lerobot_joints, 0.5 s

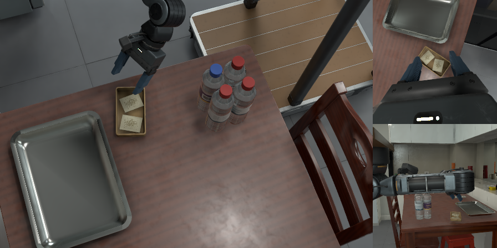R joints 20 93 -92 116 -125 76 76, 821 320 927, 55 27 -79, 44 -90 1, 70. Torso joints 221. Camera 970 926 2198, -19 -32 -93, -94 34 7
{"j1.pos": 19.7, "j2.pos": 93.4, "j3.pos": -91.9, "j4.pos": 116.2, "j5.pos": -124.5, "j6.pos": 75.7, "j7.pos": 75.8, "grip.pos": 74, "t1.pos": 221.0}

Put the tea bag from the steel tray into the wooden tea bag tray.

{"done": true}
